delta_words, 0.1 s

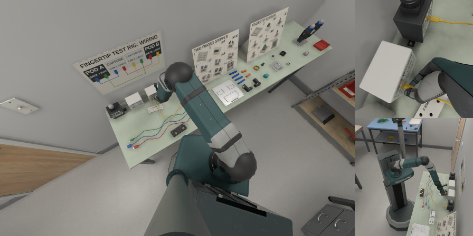R -182 853 489, -79 59 15, 60 69 40, 0, tips 17 38 124, 16 59 125, 6 45 62. Base. Camera 894, 0 93 36, 100 0 0

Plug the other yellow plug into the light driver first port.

R right 1 near 1 tipnear 1 cw 1 open 1t503520492i504478491m500500500 B500500500
